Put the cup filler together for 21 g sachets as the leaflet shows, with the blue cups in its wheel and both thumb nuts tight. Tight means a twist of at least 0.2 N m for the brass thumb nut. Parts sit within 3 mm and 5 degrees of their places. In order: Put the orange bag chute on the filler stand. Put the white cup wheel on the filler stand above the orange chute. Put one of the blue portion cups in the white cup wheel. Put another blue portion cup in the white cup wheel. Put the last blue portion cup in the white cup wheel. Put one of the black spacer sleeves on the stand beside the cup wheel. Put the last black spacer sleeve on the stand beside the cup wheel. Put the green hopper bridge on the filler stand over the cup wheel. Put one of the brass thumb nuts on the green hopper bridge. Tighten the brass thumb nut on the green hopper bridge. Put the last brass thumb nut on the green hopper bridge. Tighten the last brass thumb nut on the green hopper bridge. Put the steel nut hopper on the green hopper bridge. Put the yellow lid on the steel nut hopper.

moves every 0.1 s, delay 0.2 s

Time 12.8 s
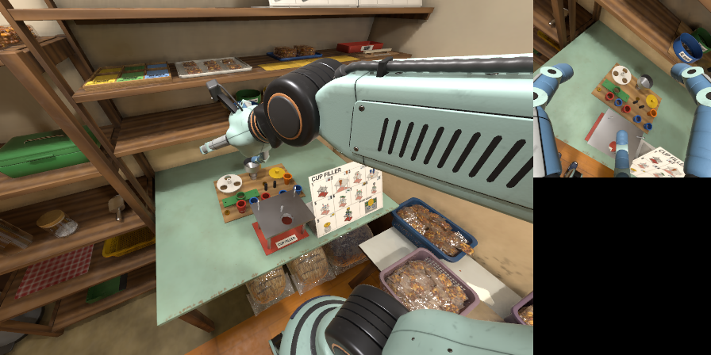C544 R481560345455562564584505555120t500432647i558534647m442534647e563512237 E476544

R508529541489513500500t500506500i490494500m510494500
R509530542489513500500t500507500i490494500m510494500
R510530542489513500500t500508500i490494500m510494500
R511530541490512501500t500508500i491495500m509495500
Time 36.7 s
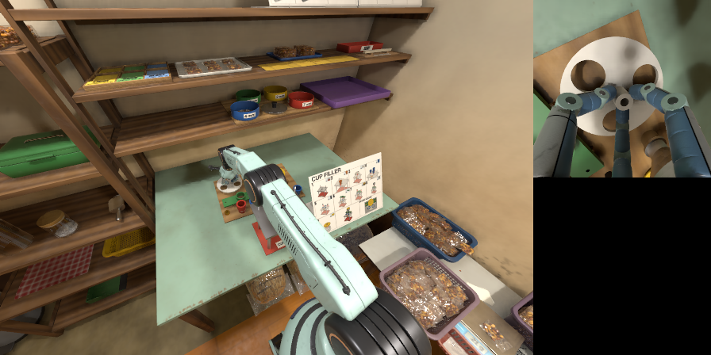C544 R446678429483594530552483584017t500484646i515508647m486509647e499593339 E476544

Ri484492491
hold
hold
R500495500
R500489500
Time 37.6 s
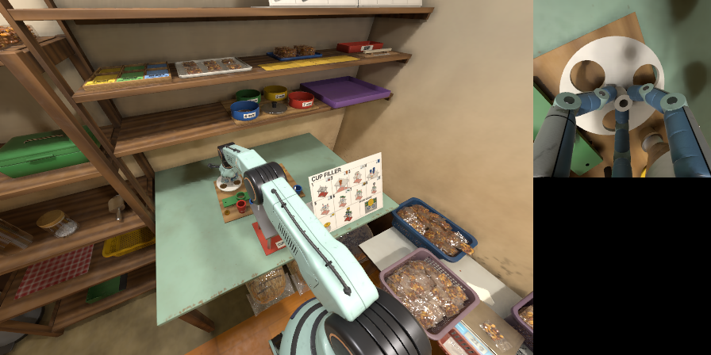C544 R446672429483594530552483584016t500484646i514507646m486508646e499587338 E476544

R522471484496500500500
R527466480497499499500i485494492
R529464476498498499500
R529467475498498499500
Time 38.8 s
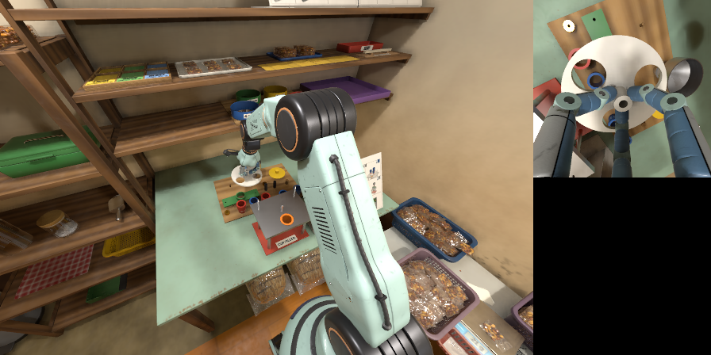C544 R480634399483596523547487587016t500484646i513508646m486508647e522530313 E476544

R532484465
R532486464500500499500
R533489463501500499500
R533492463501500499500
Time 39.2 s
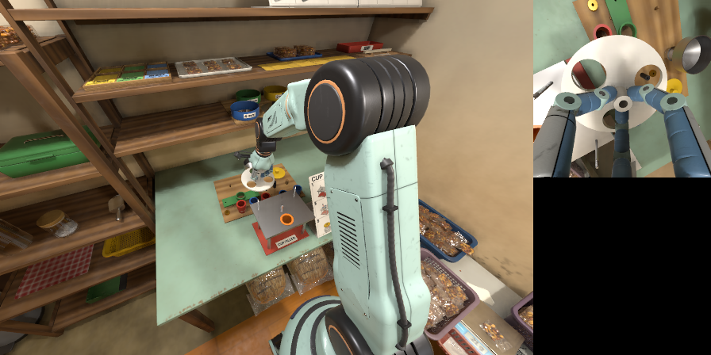C544 R494627384483596524546486588016t500484646i513508646m486508647e530519298 E476544

R532496462500501498500
R531499463500501498500
R526501469500501498500
R519503477500501499500
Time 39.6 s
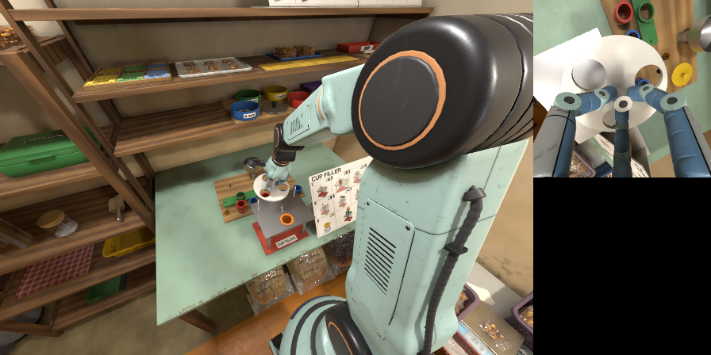C544 R508624368485595526547484587016t500484646i513508646m486508647e537512282 E476544

R510506488
R503509496
R500508501
R500505501i485495493
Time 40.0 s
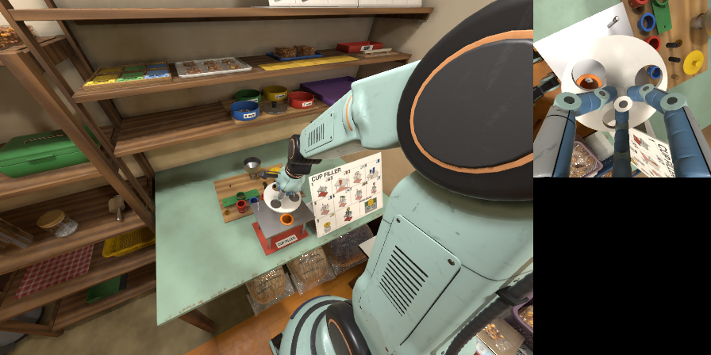C544 R515626359486595527547483586016t500484646i513508646m486508647e539511278 E476544

hold
hold
R500500500
hold
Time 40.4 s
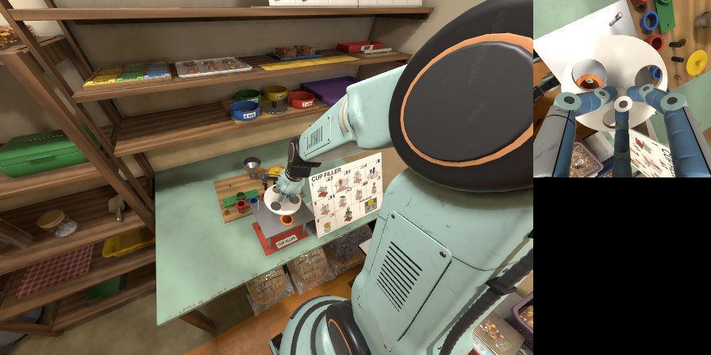C544 R515628360486595526547483586016t500484646i513508646m486508647e539511279 E476544

R500500500499500499500
R499502501496499496500
R499503502494498493500
R499503503495499494500
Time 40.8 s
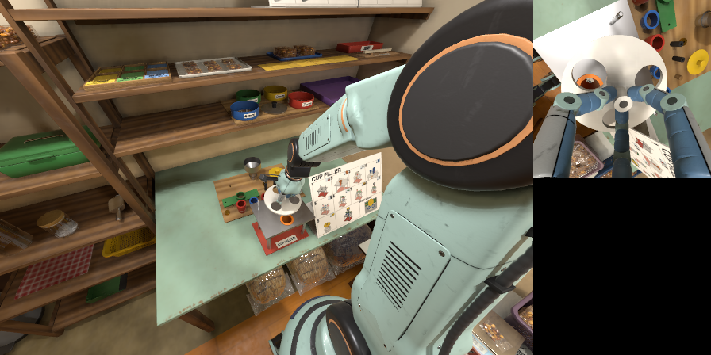C544 R515628360488596524546484587016t500484646i513508646m486508647e538511281 E476544

R500503501
R500505500
R501507499
R500512500
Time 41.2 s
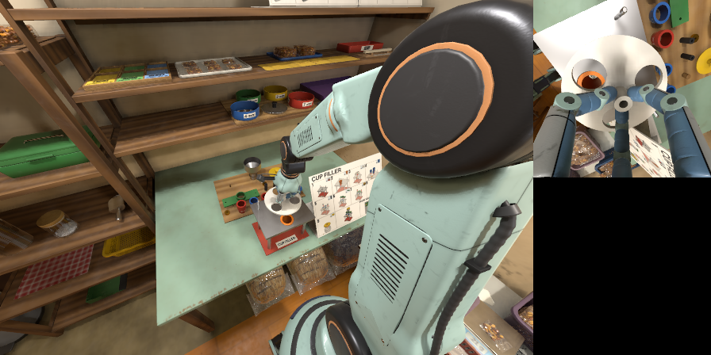C544 R515630360493598520545485588016t500484646i513508646m486508647e537513284 E476544

R500516500
R500519500
R500517500
R500511500
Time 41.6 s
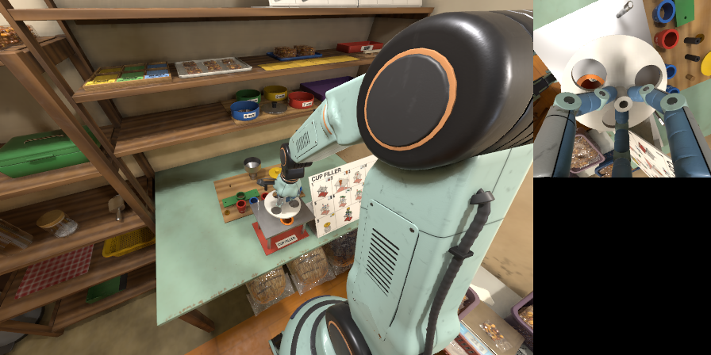C544 R515637360493598519545486588016t500484646i513508646m486508647e535514288 E476544

R500506500t499511495i486494493m518490489
hold
hold
hold
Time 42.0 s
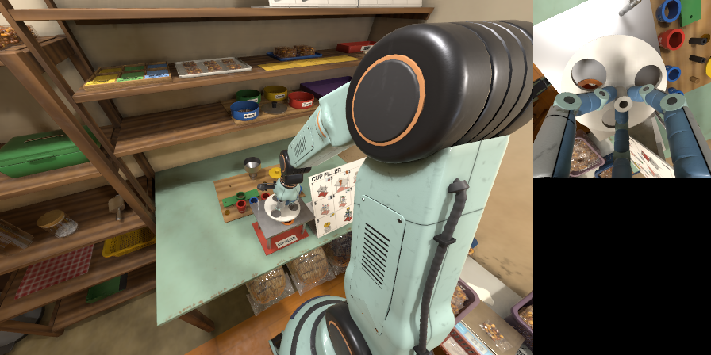C544 R515640360493598520545485588016t500484646i513508646m485508647e535515291 E476544

Rt500506497i493497497m510495495
Rt500501500i499500500m501500500
Rt500498500i502501500m498501500
Rt500496500i503502500m497502500
Rt500489500i509506500m491505500
Rt500487500i511506500m490506499
Rt500491500i509505500m493505499
Rt500497500m497502500
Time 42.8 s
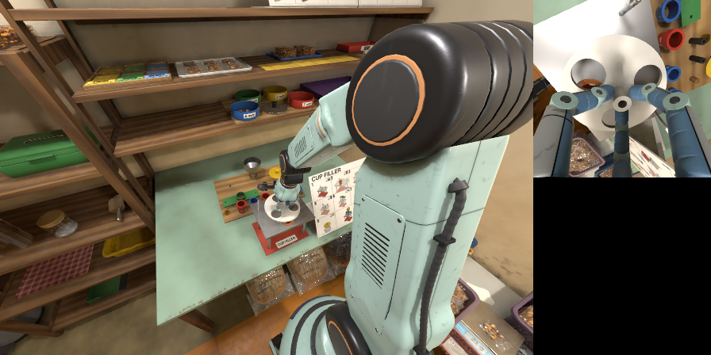C544 R515640360493598520545485588030t500477646i519511646m480511647e535515291 E476544

Ri501501500
hold
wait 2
R501490499t500490500i509505500m491505500
R500480499500499500500
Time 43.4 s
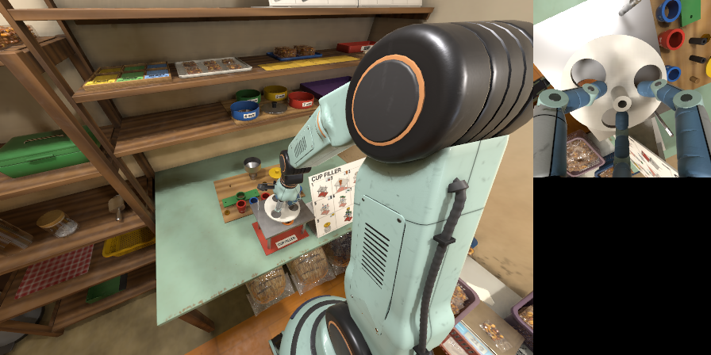C544 R515640360493598520545485588042t500471646i525515646m475514647e535515291 E476544

R498481502499495499500
R495485506497491498500
R489486511497487497500
R483486514497484497500
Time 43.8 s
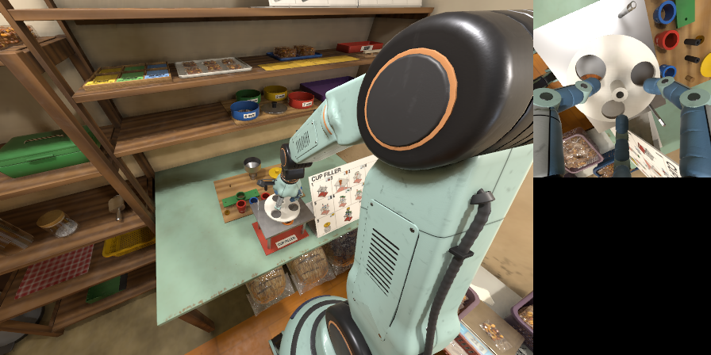C544 R515633361493598518540486591061t500461646i533519646m467519647e536514287 E476544

R480489517497483497500
R480493520497483497500
R480500524497483497500
R478509528498483498500
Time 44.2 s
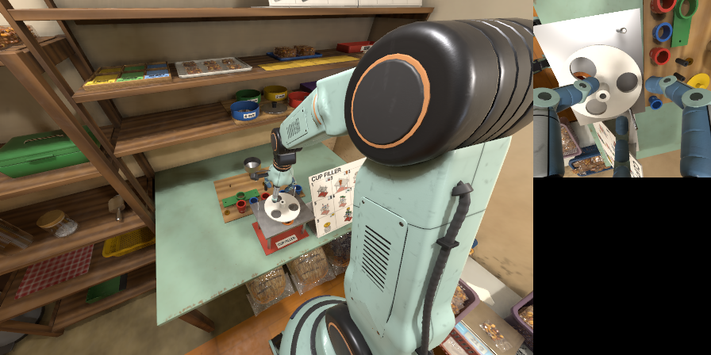C544 R507628367495599512517489598062t500461646i534520646m466519647e532516293 E476544

R477520530498483498500
R478529530497484498500
R479536528497486498500
R480539525498488498500
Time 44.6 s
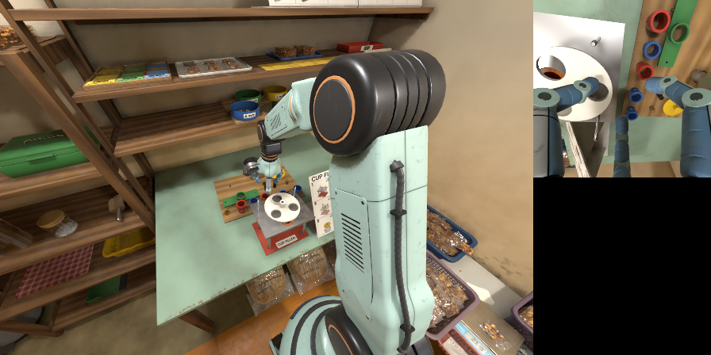C544 R498633379496600506491493599062t500461646i534520646m466519647e525526309 E476544

R483541521499489499500
R484544518499489499500
R485545516499490499500
R487544514500491499500
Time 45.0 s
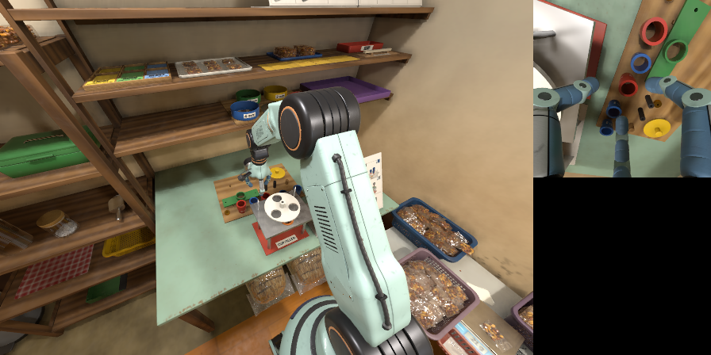C544 R490651389499600502472498596062t500461646i534520646m466519647e517541324 E476544

R490537511500493500500
R492528507500495500500
R496515504
R499504501501499500500
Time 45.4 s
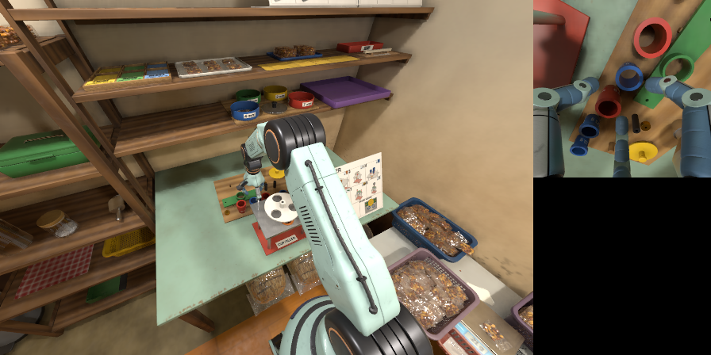C544 R484669394500600499461501592062t500461646i534520646m466519647e512555332 E476544

hold
hold
R498508501500500501500
R497516502
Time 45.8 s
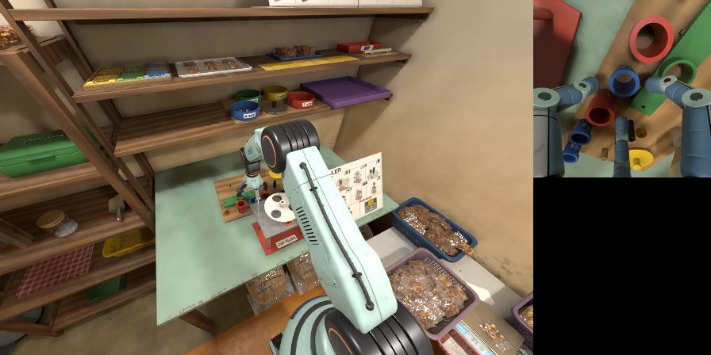C544 R484671395500600500459500591062t500461646i534520646m466519647e512556332 E476544

R498520501
R499519500
R500514500
R500509500
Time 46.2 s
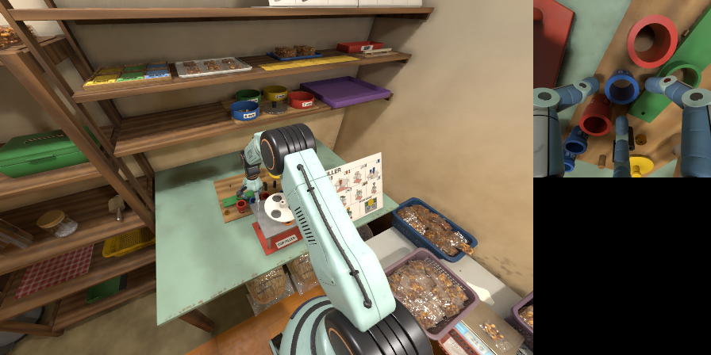C544 R483678396500600500459500591062t500461646i534520646m466519647e511561334 E476544

R500505500
hold
hold
hold
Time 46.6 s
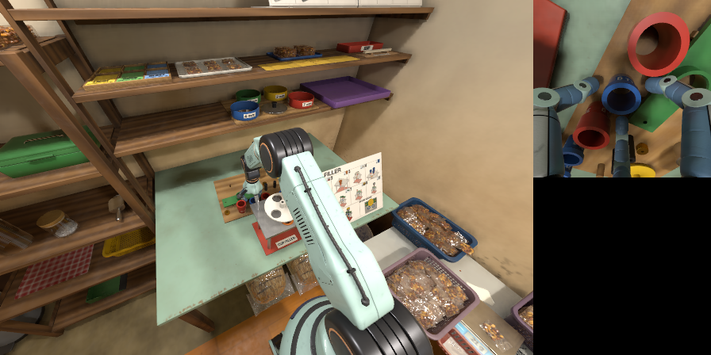C544 R483681396499600500459500591062t500461646i534520646m466519647e510562335 E476544

Rt500505500i496498500m505497499
hold
Ri496497500m505498500
Rt500504500i496497500m504498500
Rt500504500i496497500m504498500
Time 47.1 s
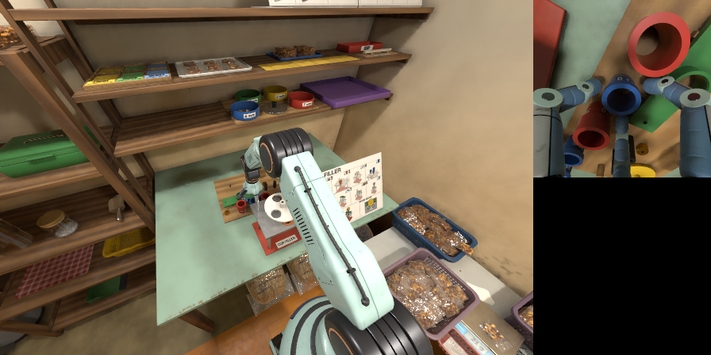C544 R483681396499600500459500591054t500466646i530518646m470517646e510562335 E476544

Rt500504500i496498500m504498500
Rt500504500i496498500m504498500
Rt500504500i496498500m504498500
Rt500500501i500500501m500499500
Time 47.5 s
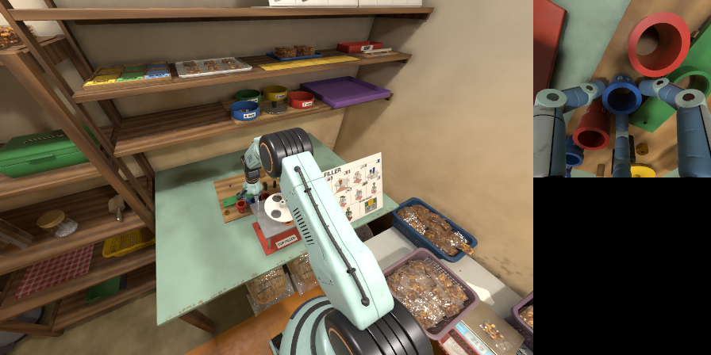C544 R483681396499600500459500591045t500470646i526515646m474515647e510562335 E476544

Rt500504499i494497498m506496498
Rt500510496i488493495m512492495
Rt500514494i483490492m517490492
Rt500513495i484491493m516491493
hold
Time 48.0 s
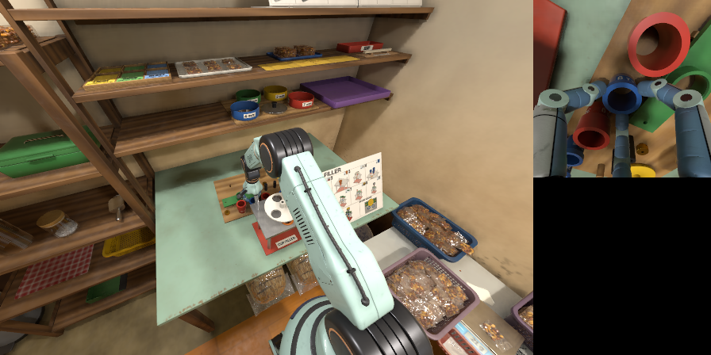C544 R483681396499600500459500591042t500471646i525514646m475514646e510562335 E476544

hold
R500495500
R501489500500501500500
R501480500500503500500
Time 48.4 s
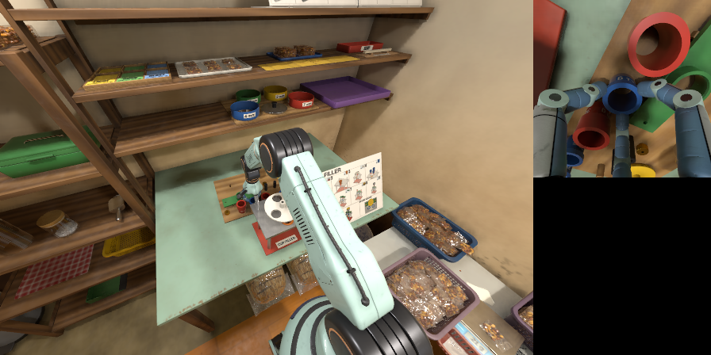C544 R483680395500600500459500591041t500472646i525514646m476515646e511562335 E476544

R502471500501504500500
R505461498501506501500
R508454494500509501500
R511453490499511500500
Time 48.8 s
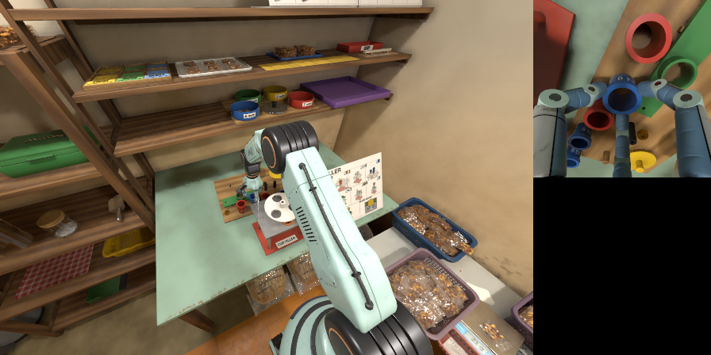C544 R484668395499600501465498594041t500472646i525514646m476515646e513553331 E476544

R514456486499511499500
R516457483498512499500
R517458480498513499500
R518459478498514499500
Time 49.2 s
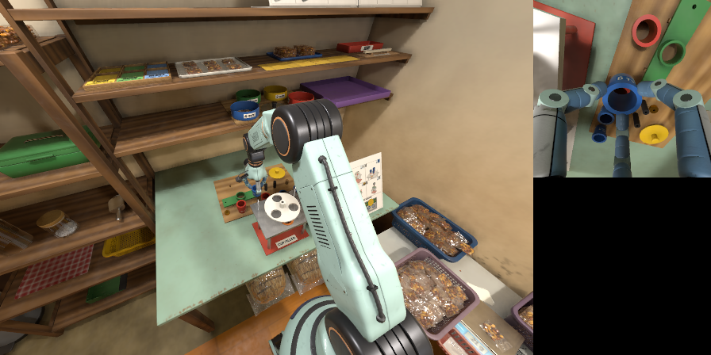C544 R490648389499600501481499598041t500472646i525514646m476515646e519539321 E476544

R519461477498515499500
R519466478499516499500
R519472479499517499500
R517480482499517499500
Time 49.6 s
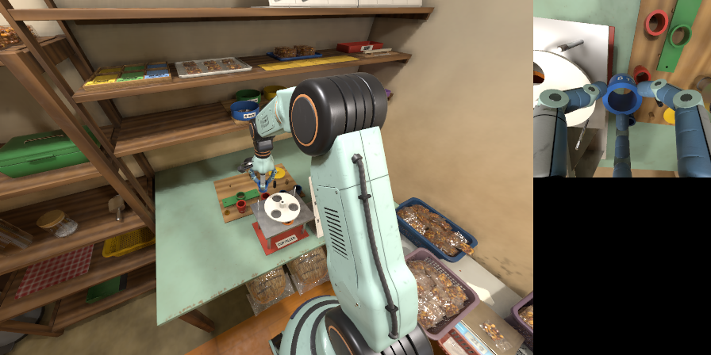C544 R498631380500600500504500600041t500472646i525514646m476515646e525526309 E476544

R516488485499517499500
R514495488500517500500
R513501490500517500500
R512506492500517499500
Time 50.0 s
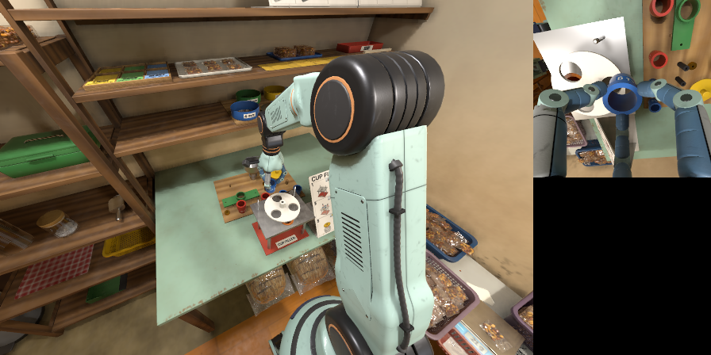C544 R505625373500600500530500595041t500472646i525514646m476515646e530520301 E476544

R511510494500517499500
R509510497500514500500
R507510499500510500500
R503510499500505499500
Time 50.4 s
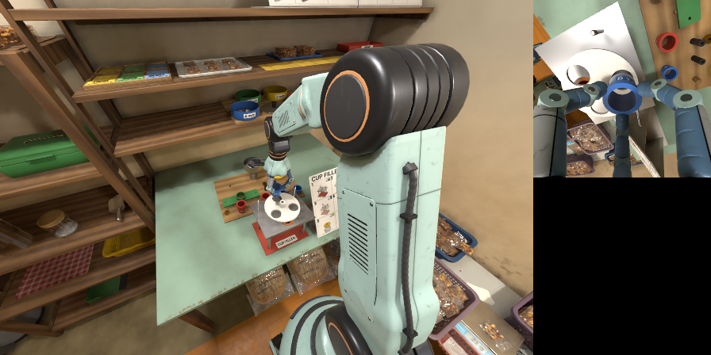C544 R510629370500600500552500585041t500472646i525514646m476515646e531520300 E476544

R501510499
R500508500500500500500
R500505500
R500502500
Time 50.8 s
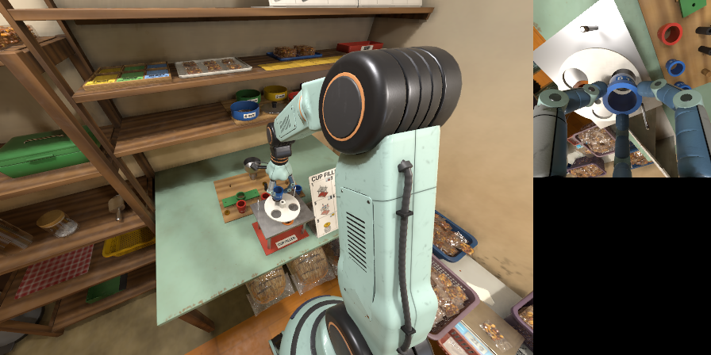C544 R511633370501600500556500583041t500472646i525514646m476515646e531521302 E476544

hold
hold
R499501501501500500500
R499503501502500499500
R500504500
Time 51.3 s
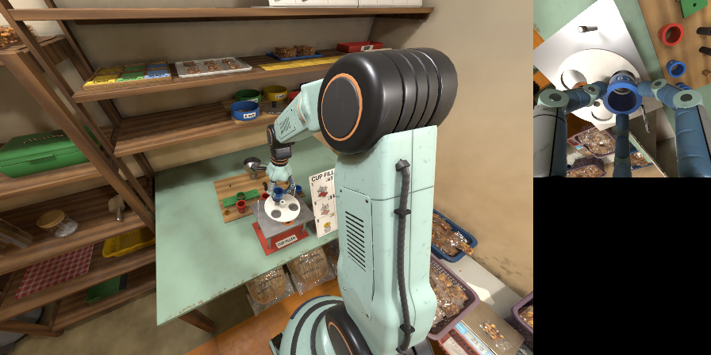C544 R511634370501600501556499583041t500472646i525514646m476515646e531521302 E476544

R500503500
R500504500
R500506500
hold
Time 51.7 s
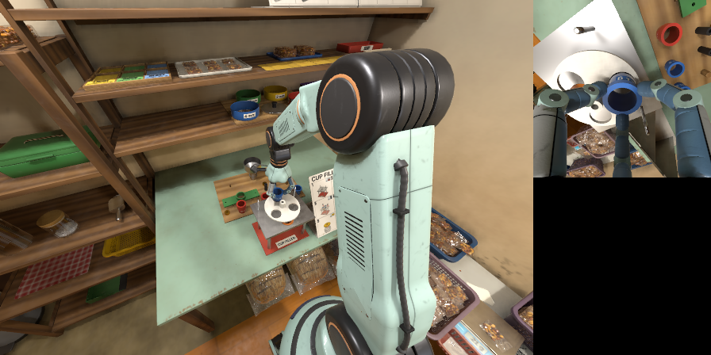C544 R510635370501600502556498583041t500472646i525514646m476515646e530521302 E476544

hold
R500500500
hold
R500502500
R500510501499500501500
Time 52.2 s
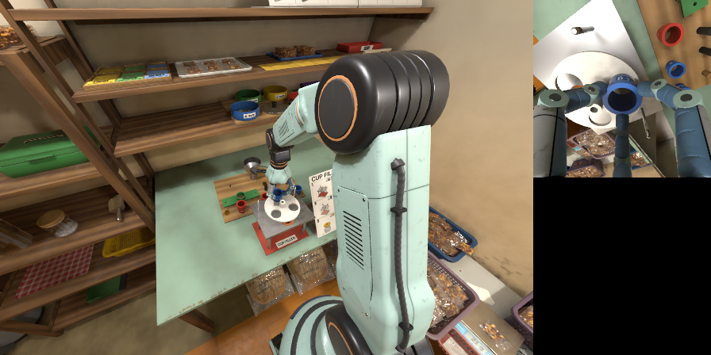C544 R510636370501600502556498583041t500472646i525514646m476515646e530521303 E476544

R500517501499500502500
R500513501
R501506500
hold
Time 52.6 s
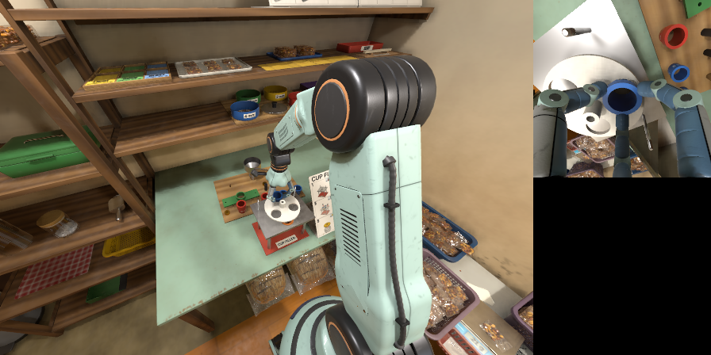C544 R510642370500600501556500583041t500472646i525514646m476515646e530523306 E476544

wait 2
Rt500506498i492495497m508495497
R499499500t500499500i499500500m501500500
Rt500498500i502501500m498501500
R500499500t500496500i503502500m496502500
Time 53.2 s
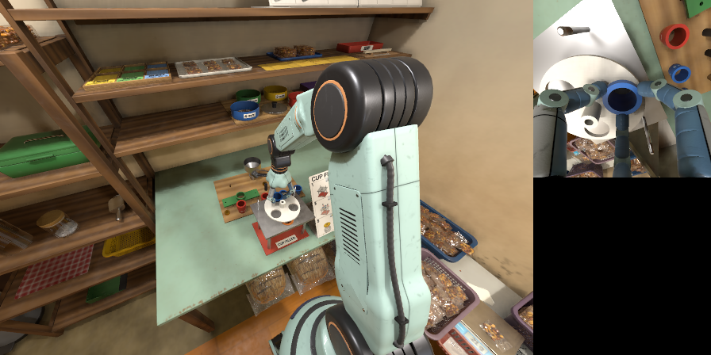C544 R511642370500600501556500583042t500471646i525515646m475515646e530523306 E476544

Rt500494500i505503500m495503500
Ri505503500m495503500
hold
Rm498501500
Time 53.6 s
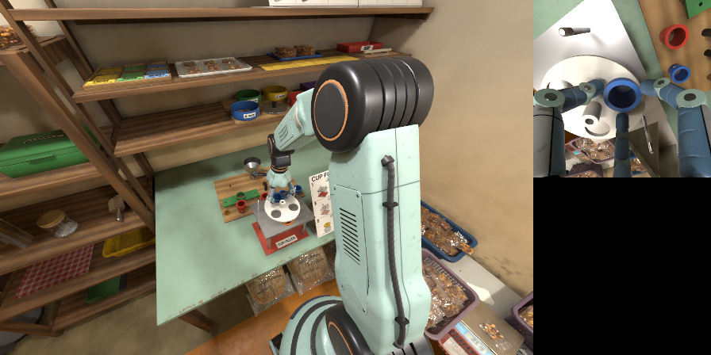C544 R511642370500600501556500583054t500465646i530517646m470518646e530523306 E476544

R500499500t500497500i503502500m497501500
R500493500
R500485501500501500500
R503480508500503500500
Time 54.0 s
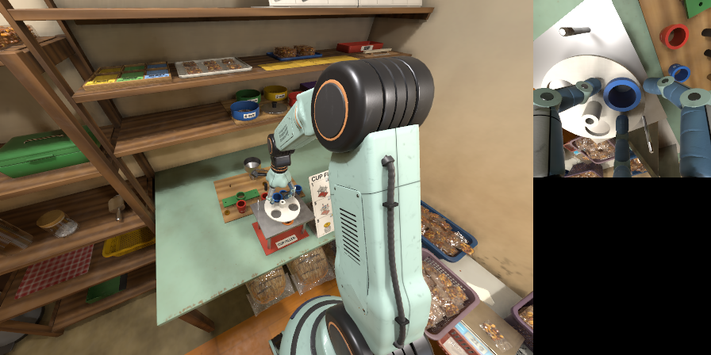C544 R511640370500600501556500583060t500462646i533519646m467519646e530523305 E476544

R507479517500505501500
R510485529500508501500
R512495537500510500500
R511511538499509499500
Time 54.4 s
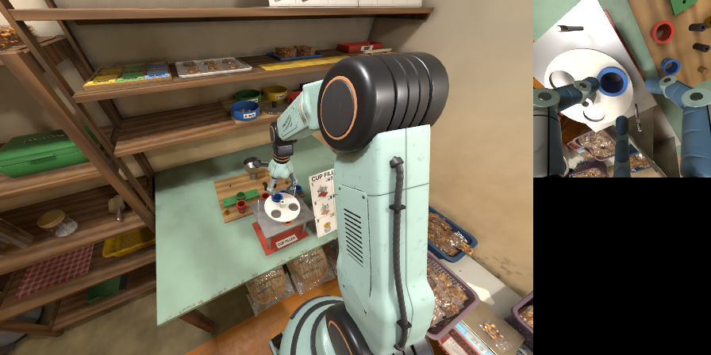C544 R513632378499600501562500578062t500461646i534520646m466519646e532523306 E476544

R509525535499508499500
R508534532500506500500
R508537528501505500500
R508540524501505500500
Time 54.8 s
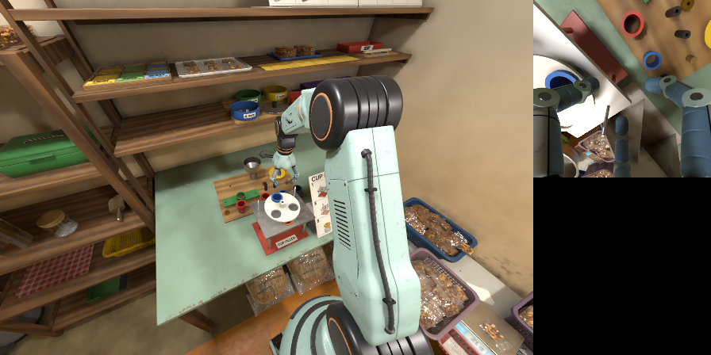C544 R518641393500600499571501570062t500461646i534520646m466519646e532534320 E476544

R507542522500504500500
R507543520501504500500
R507542518501504499500
R506536514501503500500
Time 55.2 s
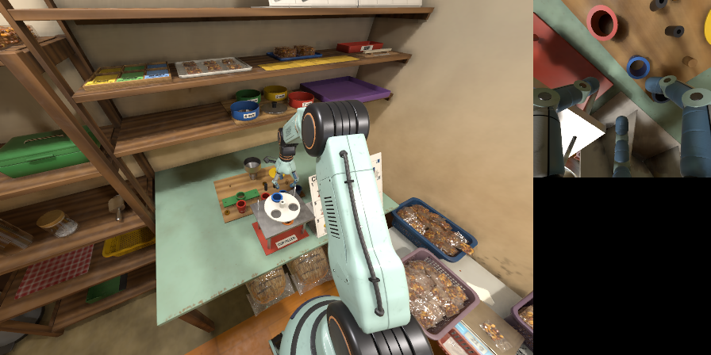C544 R521659403500600499576501565062t500461646i534520646m466519646e532547333 E476544

R504526510501502500500
R503514506
R501504502501500500500
hold
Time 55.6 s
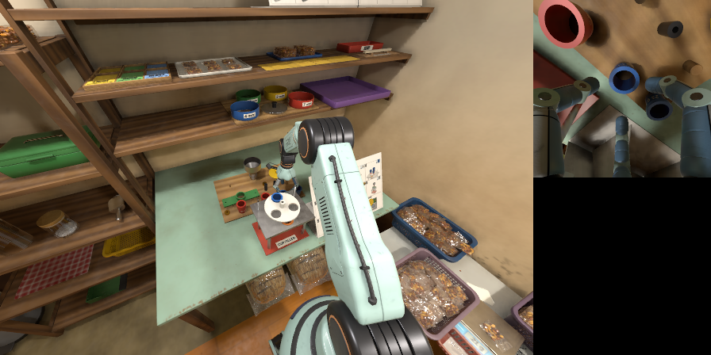C544 R523671408500600499578500562062t500461646i534520646m466519646e532557339 E476544

hold
R498510501
R497520502
R498522502
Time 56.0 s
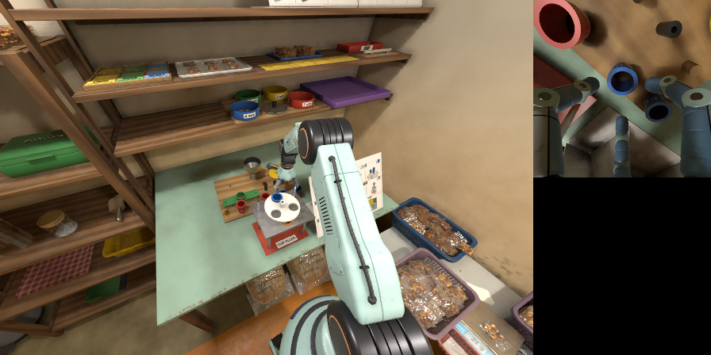C544 R523673409500600500578500562062t500461646i534520646m466519646e532558340 E476544

R499519500501500500500
R500514500
R500509500
R500504500
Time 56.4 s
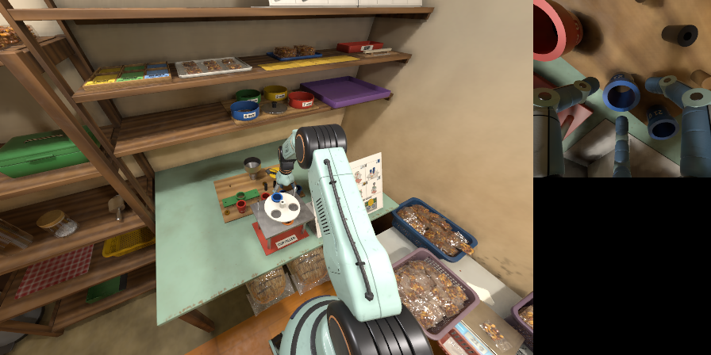C544 R522681409500600500578500563062t500461646i534520646m466519646e532563342 E476544

hold
hold
Rt500504500i496498500m504498500
hold
Rt500504500i496498500m504498500
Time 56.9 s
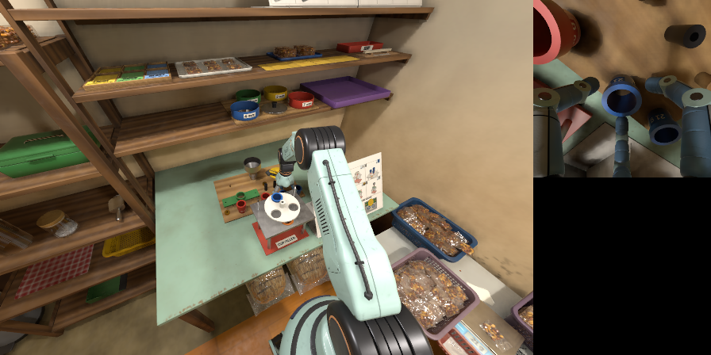C544 R522682409500600501578500563061t500462646i534520646m467519646e531564342 E476544

Rt500504500i496498500m504498500
Rt500504500i496498500m504498500
Rt500504500i497498500m504498500
Rt500504500i497498500m504498500
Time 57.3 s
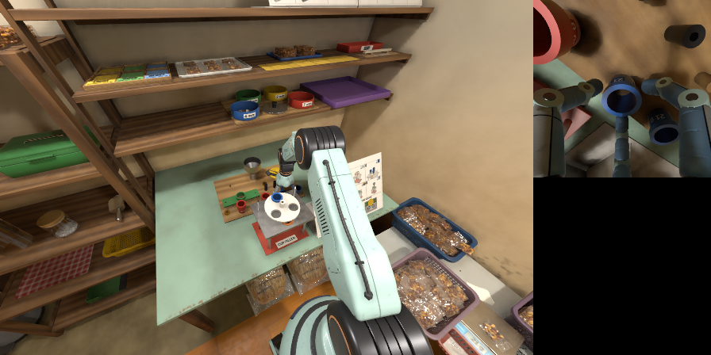C544 R522682409500600501578500563050t500467646i529517646m472516646e531564342 E476544

Rt500504500i497498500m504498500
Rt500499500i496498500m499500500
Rt500504498i495497498m505496498
Rt500509497i489493496m512492495
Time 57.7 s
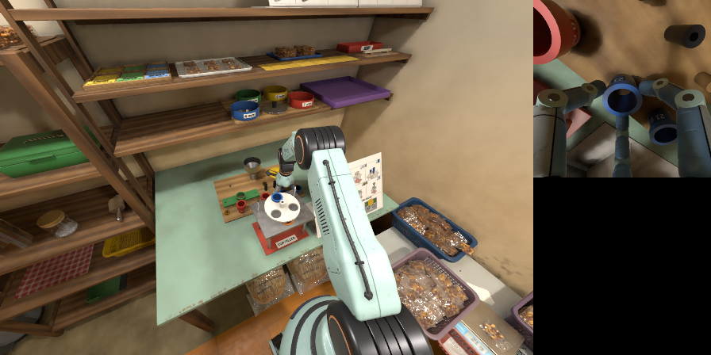C544 R522682409500600501578500563046t500469647i527516647m474516647e531564342 E476544

Rt500514495i485491493m518490492
Rm517491493
Rm515491494
hold
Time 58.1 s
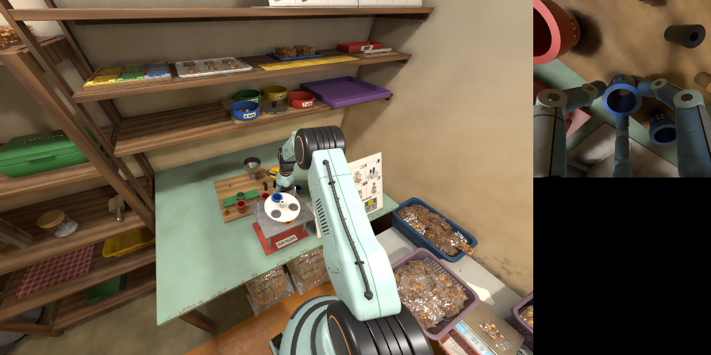C544 R522682409500600501578500563042t500471646i525514646m475515646e531564342 E476544

Rm515490494
R500496500
R500490499
R498480495
R496471490499499500500
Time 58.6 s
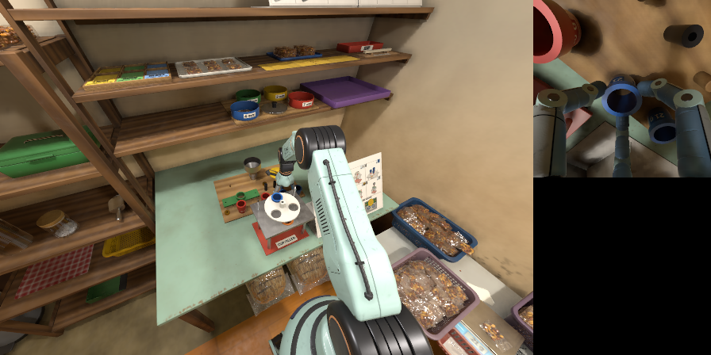C544 R522680409500600501578499563042t500471646i525514646m475515646e532562341 E476544

R494461486499498500500
R493455483499497500500
R493453481499497500500
R493453479499497500500
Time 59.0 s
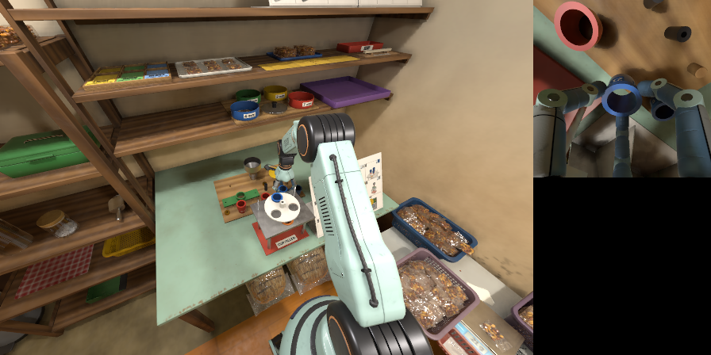C544 R520664403500600501576500565042t500471646i525514646m475515646e531549334 E476544

R493454477500497500500
R494455474500497500500
R495459471499497500500i485493494m514490494
R495460467499496500500
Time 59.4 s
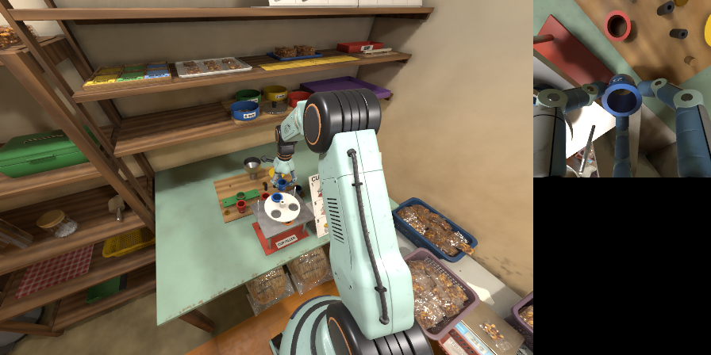C544 R517644393500600501573499568042t500471646i525514646m475515646e531534321 E476544

R495465463499496500500
R494470458499495500500
R492478455498494500500
R490486453498493500500
